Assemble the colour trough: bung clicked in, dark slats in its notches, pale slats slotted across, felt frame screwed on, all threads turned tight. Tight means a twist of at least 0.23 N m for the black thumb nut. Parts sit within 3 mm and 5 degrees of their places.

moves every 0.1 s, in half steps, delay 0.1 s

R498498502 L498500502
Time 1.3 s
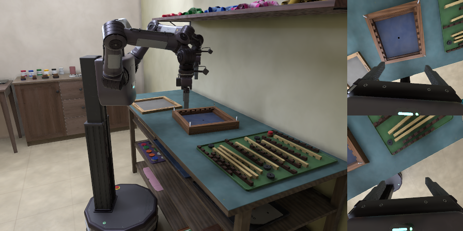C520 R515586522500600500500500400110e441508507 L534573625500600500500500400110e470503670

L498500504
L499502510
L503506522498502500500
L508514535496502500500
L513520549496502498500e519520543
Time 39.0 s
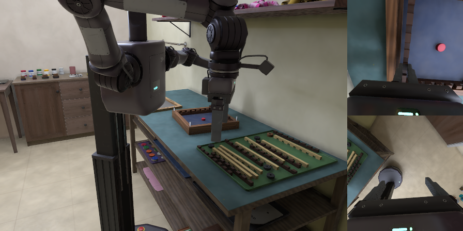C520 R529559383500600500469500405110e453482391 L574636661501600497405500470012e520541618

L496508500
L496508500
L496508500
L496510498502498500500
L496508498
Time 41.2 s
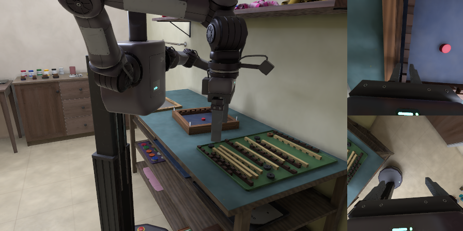C520 R529559383500600500469500405110e453482391 L574640661500600500405500469023e520542617

L502442442
L501460418
L505484400500498500500
L507498394
L507500394500498500500
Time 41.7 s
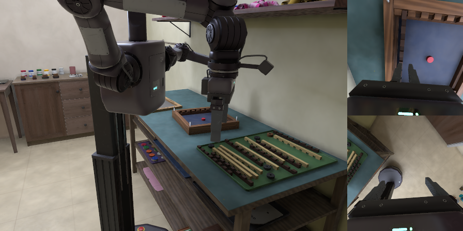C520 R528559383500600500469500405110e453482391 L575629644500600500405500469017e509535622

L507500394
L505498394498496500500
L503498394
L505498396500498500500
L507498394500498500500
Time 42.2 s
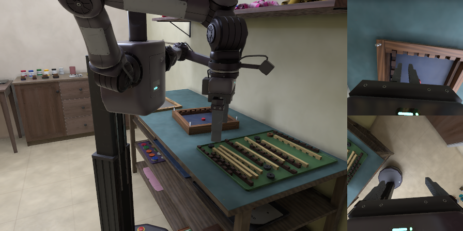C520 R529559383500600500469500405110e453482391 L577630618500600500406500466017e509534622

L505498394500496500500
L505498394
L505498396498498500500
L507498396498498500500
L505498396500496500500e558516472
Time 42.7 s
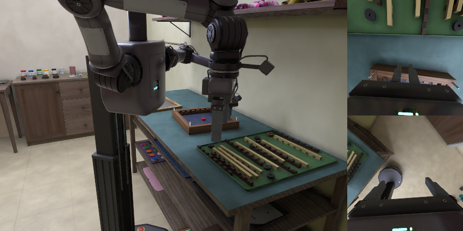C520 R529559383500600500469500405110e453482391 L580630586500600500407500464017e518539619

L505500394
L507498396500498500500
L505500396500498500500
L505504398e564508448
L504522412498498500500e562498444
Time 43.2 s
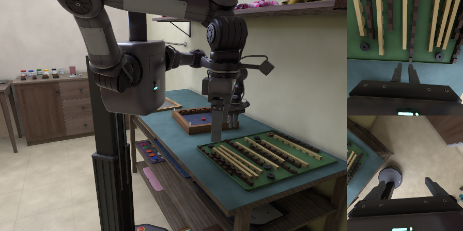C520 R529559383500600500469500405110e453482391 L582630557500600501408500461017e534544609

L505540432e549506449
L501544460
L499538486
L498520500
L498504502
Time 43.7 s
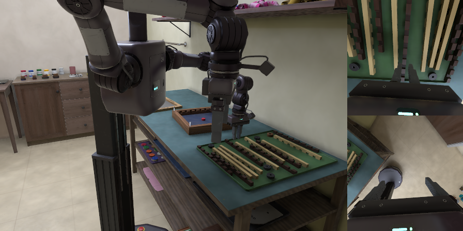C520 R529559383500600500469500405110e453482391 L583639541500600500408500460017e544546598

hold
hold
L498516502
L498530506
L498534506
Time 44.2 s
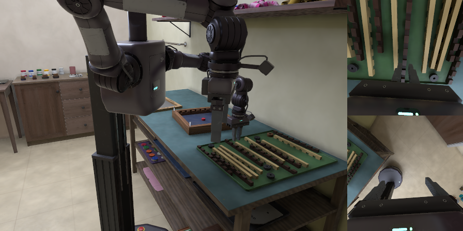C520 R528559383500600500469500405110e453482391 L583640541500600500408500461017e544547598

L498530506502498498500
L496524502
L498516500500500500500
hold
hold
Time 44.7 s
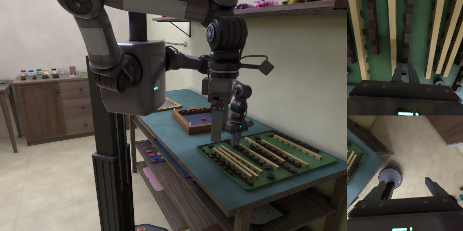C520 R529559383500600500469500405110e453482391 L583649542500600501408500460017e544549597

hold
L498498502500500500483
hold
hold
hold
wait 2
